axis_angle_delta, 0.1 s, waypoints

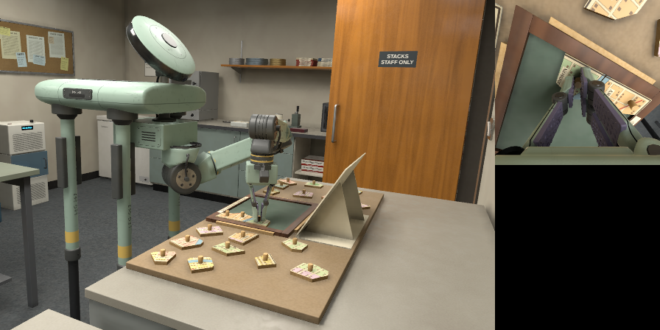R 554 -101 49, 0 0 -100, -89 -46 0, 8. Base. Camera 950 -1096 403, -40 90 -20, 91 41 4

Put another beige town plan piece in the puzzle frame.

position: 0.0 0.0 0.1; rotation: -0.98 -0.12 -0.13 0.3; gripper: 1.9
base: -0.1 0.0 0.0
